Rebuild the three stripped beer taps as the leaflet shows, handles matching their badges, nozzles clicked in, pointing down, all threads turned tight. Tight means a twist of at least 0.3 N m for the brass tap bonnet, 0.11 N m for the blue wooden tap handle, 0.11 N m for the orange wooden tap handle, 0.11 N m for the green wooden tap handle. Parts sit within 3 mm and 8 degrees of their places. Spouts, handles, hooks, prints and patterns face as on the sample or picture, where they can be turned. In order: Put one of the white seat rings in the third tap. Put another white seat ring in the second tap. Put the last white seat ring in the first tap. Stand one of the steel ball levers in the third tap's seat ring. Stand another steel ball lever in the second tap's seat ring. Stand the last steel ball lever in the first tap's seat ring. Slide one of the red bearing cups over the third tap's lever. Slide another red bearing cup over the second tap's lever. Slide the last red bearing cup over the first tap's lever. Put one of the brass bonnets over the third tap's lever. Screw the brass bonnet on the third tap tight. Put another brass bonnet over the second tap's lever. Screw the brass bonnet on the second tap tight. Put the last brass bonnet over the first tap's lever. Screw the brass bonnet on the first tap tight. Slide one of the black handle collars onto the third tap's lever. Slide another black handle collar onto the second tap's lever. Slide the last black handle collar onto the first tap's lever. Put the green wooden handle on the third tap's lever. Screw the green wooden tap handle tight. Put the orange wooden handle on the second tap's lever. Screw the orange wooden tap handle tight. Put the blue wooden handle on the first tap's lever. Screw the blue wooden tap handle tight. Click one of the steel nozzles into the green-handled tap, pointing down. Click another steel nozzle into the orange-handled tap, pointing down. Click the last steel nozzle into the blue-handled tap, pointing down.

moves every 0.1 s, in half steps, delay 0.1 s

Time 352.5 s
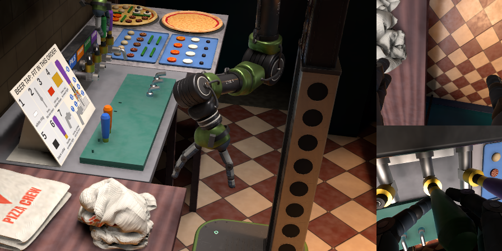C530 R425697780509597521536477590016t500483645i512517646m488516647e505624751 L521705545488598485599510487126t500575645i512426647m488426647e564658623

R499498503501632502500
R499498503500632500500
R501498502500632500500
R501498502501632502500
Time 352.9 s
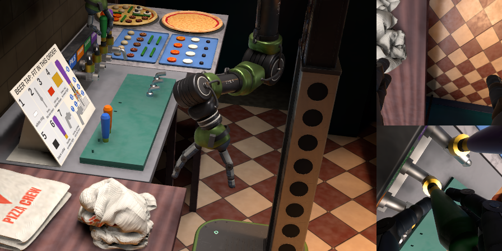C530 R424697780521597509590477538016t500483644i512517646m488516647e508628750 L521705545488598485599510487126t500575645i512426647m488426647e564658623

R501498504501626502500
R501498502501588502500t500508498i500493498m500491497
R502496499501546502500
hold
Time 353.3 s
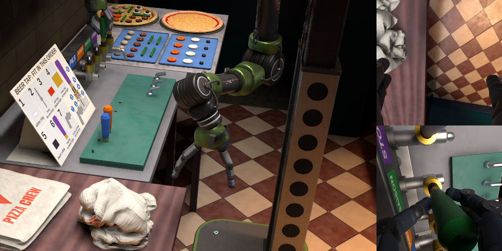C530 R424697781522598496596478483017t500483645i512517646m488516647e509629748 L521705545488598485599510487126t500575645i512426647m488426647e564658623

Rt500509497m500492497
R502498499
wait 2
Rt500507497i500495498m500494498
Rt500502499i500498499m500498499
R504498499500498500500t500499500i500501500m500501500
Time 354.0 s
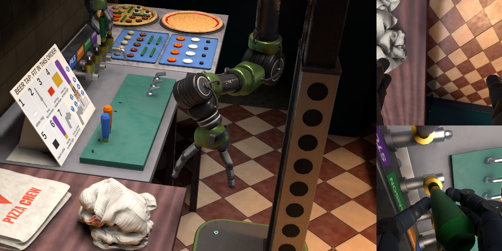C530 R424697781522598496596478482017t500482645i512517646m488516647e509629748 L521705545488598485599510487126t500575645i512426647m488426647e564658623

R504498499500490500500t500498500i500502500m500502500
R503498497499454498500t500497500i500503500m500503500
R503498497499412498500t500496500i500504500m500504500
R503498495500382500500t500495500i500505500m500506500
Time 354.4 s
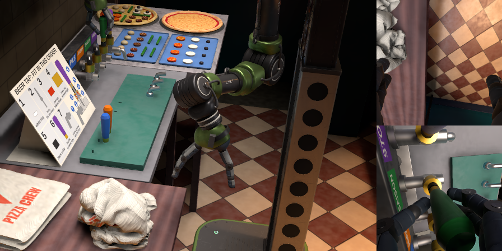C530 R424697780523597501597477504023t500479645i512520646m488519647e509629749 L521705545488598485599510487126t500575645i512426647m488426647e564658623

R503498495500370500500t500497500i500503500m500504500
R504498494498368501500
R505498496498368501500
R505496496498368501500
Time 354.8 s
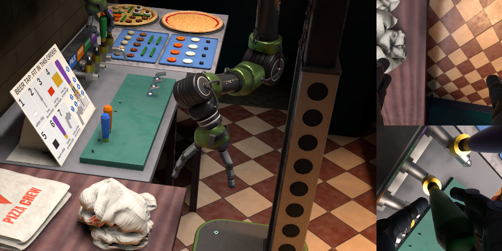C530 R425697780516597517567477571030t500476645i512523646m488523647e507626750 L521705545488598485599510487126t500575645i512426647m488426647e564658623

R508498498498368501500
R508498498498368501500
R508498498498368501500
R506498500500368500500
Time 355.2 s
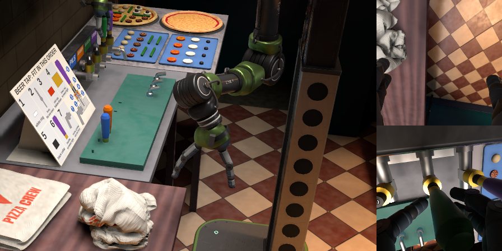C530 R425697780499597523497477597030t500476645i512523646m488523647e504622752 L521705545488598485599510487126t500575645i512426647m488426647e564658623

R506496500500368500500
R506496500500368500500
R506496500499368498500
R507498502500368500500
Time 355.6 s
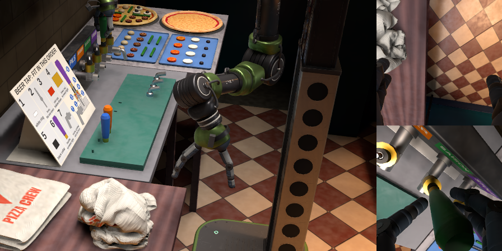C530 R425697780483597515429477566030t500476645i512523646m488523647e500617752 L521705545488598485599510487126t500575645i512426647m488426647e564658623

R505496503500368500500
R507498502499366498500
R503496503499366498500
R503498503499366498500
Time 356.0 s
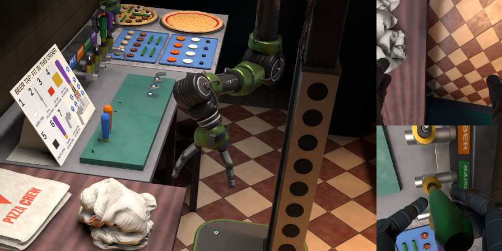C530 R425697781478597498403477495030t500476645i512523646m488523647e499616751 L521705545488598485599510487126t500575645i512426647m488426647e564658623

R503498503500368500500
R503498501500368500500
R501498502500368500500
R499498503501368502500
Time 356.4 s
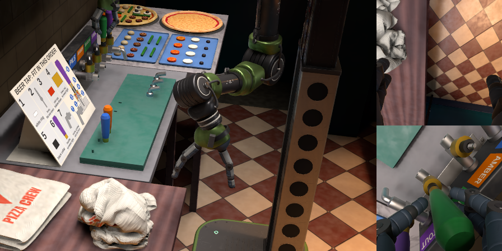C530 R425697781485597482435477428030t500476645i512523646m488523647e501620749 L521705545488598485599510487126t500575645i512426647m488426647e564658623

R499498503503368501500
R500498500503368501500
R499498498502368499500
R499500498500368500500
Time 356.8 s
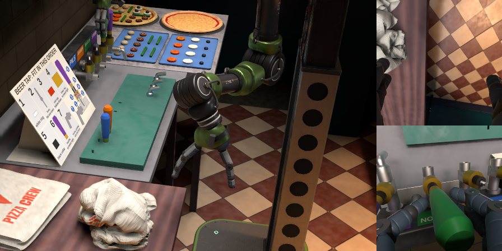C530 R425697781502597477506477403030t500476645i512523646m488523647e505626747 L521705545488598485599510487126t500575645i512426647m488426647e564658623

R497498499500368500500
R499498498501368502500
R499498498501376502500
R500498500501412502500
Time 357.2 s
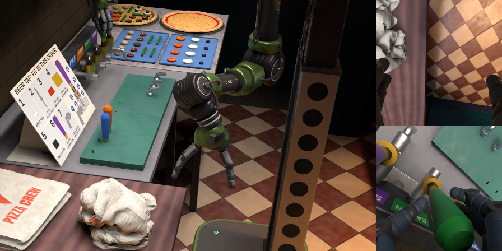C530 R424697781517597485572477435030t500476645i512523646m488523647e508629747 L521705545488598485599510487126t500575645i512426647m488426647e564658623

R500498500501454502500
hold
hold
hold
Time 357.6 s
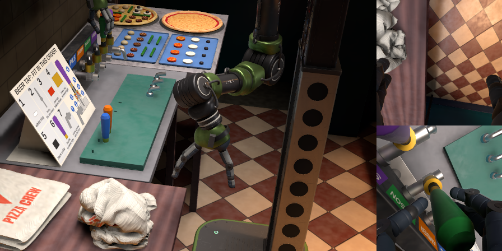C530 R424697781519598489584478451030t500476645i512523646m488523647e509629747 L521705545488598485599510487126t500575645i512426647m488426647e564658623

Rt500504500i500497500m500495499
R504498499500502500500i500496500m500494499
Rt500504500m500494500
R504498499500504500500t500504500i500496500m500496500
Rt500504500i500496500m500496500
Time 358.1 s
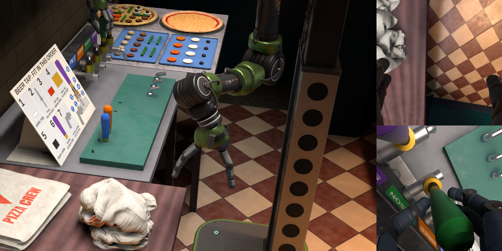C530 R424697781519598489584478450021t500480645i512519646m488517647e509629747 L521705545488598485599510487126t500575645i512426647m488426647e564658623

R503498501500510500500t500502500i500496500m500495500
R504498501500546500500t500502499i500499499m500498499
R505498503500588500500t500508497i500495498m500494498
R507498502500618500500t500514495i500492497m500491496
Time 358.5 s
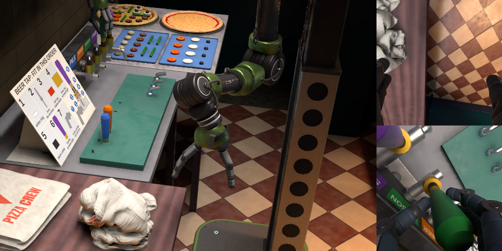C530 R425697781516597485570477432018t500481645i512517646m488516647e509629747 L521705545488598485599510487126t500575645i512426647m488426647e564658623

R505498503500628500500t500515494i500490497m500489496
R507498502500632500500i500489497
R506498500500632500500m500488496
R506496500502632499500i500489496
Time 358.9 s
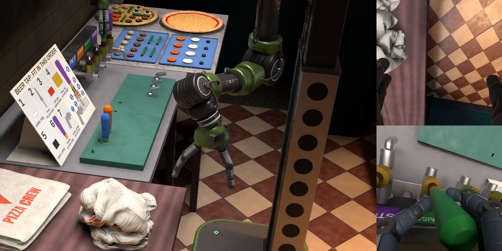C530 R425697781501597477503477403016t500483644i512517646m488515646e506626747 L521705545488598485599510487126t500575645i512426647m488426647e564658623

R508496498502632499500
R508496498502632499500
R507498496500632500500
R505498496500632500500
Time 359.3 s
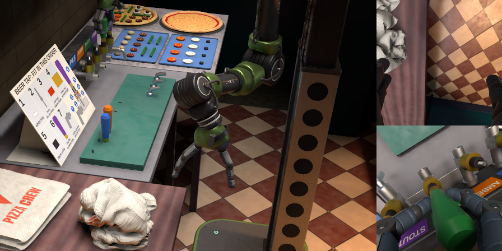C530 R425697781484597484433478429016t500483645i512517646m488515646e502622748 L521705545488598485599510487126t500575645i512426647m488426647e564658623

R505498496500632500500
R505496496500632500500
R504496494500632500500
R504496494498632501500
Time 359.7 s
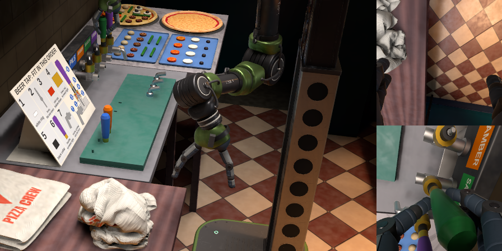C530 R425697780477597500403477498016t500483645i512517646m488515646e499617751 L521705545488598485599510487126t500575645i512426647m488426647e564658623

R503496495498632501500
R503498495498632501500
R501498496500632500500
R501498496500634500500
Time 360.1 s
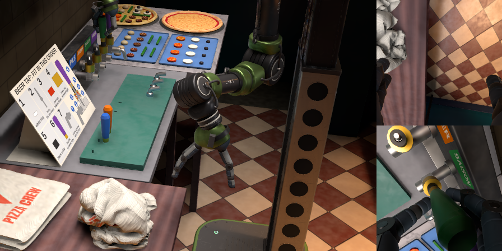C530 R425697780483597516430477567016t500483645i512517646m488515646e500617752 L521705545488598485599510487126t500575645i512426647m488426647e564658623

R499498496500634500500
R499496498498634501500
R497496499498632501500
R500498500498632501500
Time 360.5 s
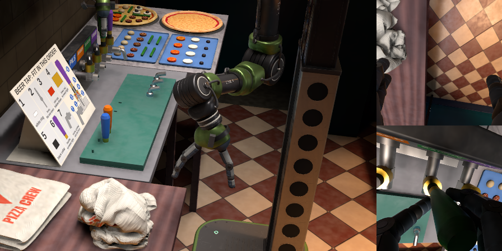C530 R425697780500597523499477597016t500483645i512517646m488515646e503621752 L521705545488598485599510487126t500575645i512426647m488426647e564658623

R498498501500632500500
R500498500501632502500
R498498501501632502500
R501498502501632502500
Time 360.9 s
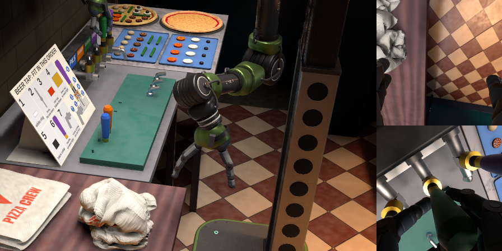C530 R424697780516597516569477569016t500483645i512517646m488515646e507626750 L521705545488598485599510487126t500575645i512426647m488426647e564658623

R501498504500632500500
R501498504500632500500
R501498504501624502500
R501498502501588502500
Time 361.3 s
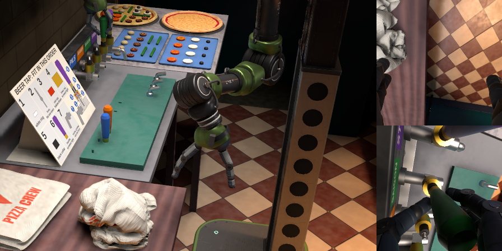C530 R424697781523597500597477501016t500483645i512517646m488515646e509629749 L521705545488598485599510487126t500575645i512426647m488426647e564658623

hold
hold
hold
hold
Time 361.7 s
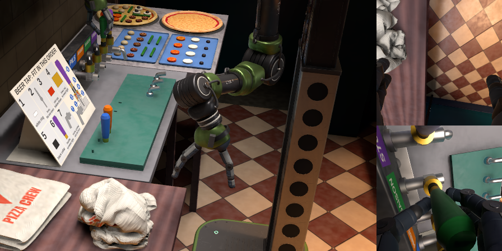C530 R424697781522597496596478482016t500483645i512517646m488515646e509629748 L521705545488598485599510487126t500575645i512426647m488426647e564658623

hold
hold
R504496499
hold
R504496499
R502496499
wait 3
Rt500506498i500494498m500494498
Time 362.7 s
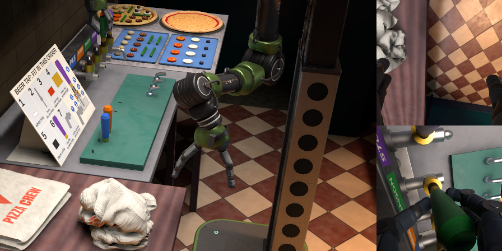C530 R424697781522597496596478482017t500482645i512517646m488515647e509629748 L521705545488598485599510487126t500575645i512426647m488426647e564658623

Rt500499500i500499500m500499500
R504498499500498500500t500499500i500502500m500502500
R504498499500490500500t500498500i500503500m500503500
R503498497500454500500t500497500i500504500m500504500
R503496495500414500500i500503500m500504500
R503498495500382500500
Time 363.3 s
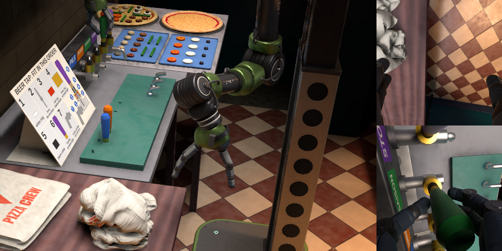C530 R424697780523597501597477504024t500479645i512521646m488519647e509629748 L521705545488598485599510487126t500575645i512426647m488426647e564658623

R503498495500370500500m500504500
R505498496500368500500t500499500i500501500
R505498496498368501500t500499500i500501500
R505498496498368501500
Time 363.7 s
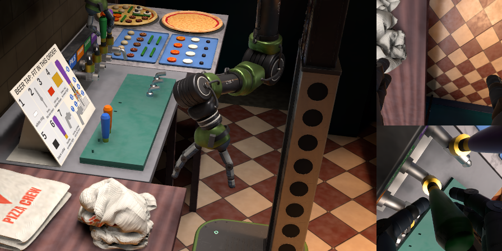C530 R425697780516597517567477571028t500477645i512522646m488522647e507626750 L521705545488598485599510487126t500575645i512426647m488426647e564658623

R505498496498368501500t500499500
R508498498498368501500
R508496498498368501500
R508498499500368500500
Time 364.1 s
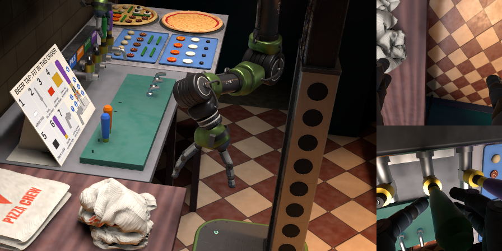C530 R425697780499597523497477597029t500476645i512522646m488523647e504622752 L521705545488598485599510487126t500575645i512426647m488426647e564658623

R506498500500368500500
R506498500500368500500
R507496502499368498500
R507496502499368498500
